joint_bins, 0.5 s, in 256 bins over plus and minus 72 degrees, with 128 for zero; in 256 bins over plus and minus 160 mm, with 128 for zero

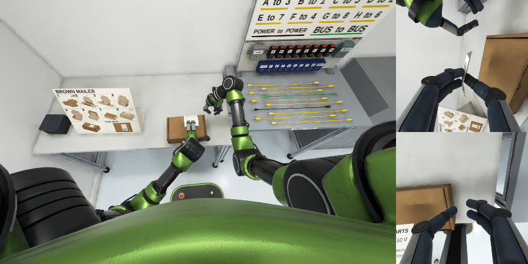R joints -2 15 93 41 -101 102, 562 -131 935, 4 0 -100, 0 -100 0, 16, tips 0 -17 146, 12 16 146, -12 16 147. L joints -49 -13 122 -22 -88 45, 458 1 996, 94 0 -34, -34 0 -94, 0, tips 0 9 146, 12 -3 145, -12 -5 145. Torso joints 695. Base. Camera 93 -5 1678, 42 -4 -91, -8 -100 0

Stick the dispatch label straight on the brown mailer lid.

128 128 128 128 128 128 32 128 128 128 128 128 128 128 128 128 133 132 121 130 132 125 0 128 129 128 128 128 128 128 127 128 128 128 128 128
